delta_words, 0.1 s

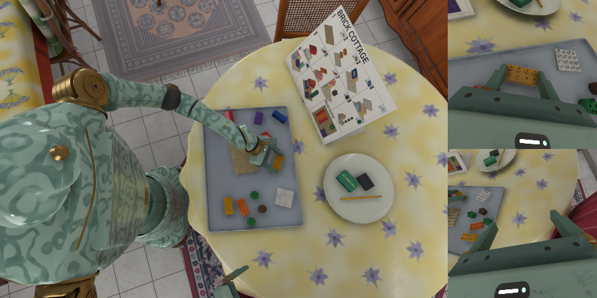R 93 873 -208, 70 64 30, 40 0 -92, 110. L 219 1011 208, 72 62 -31, -39 -1 -92, 62. Base. Camera 1039, 1 97 25, 100 -1 0

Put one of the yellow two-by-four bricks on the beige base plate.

R right 0 L left 1 up 10 away 1 ccw 1 close 10 B500500500
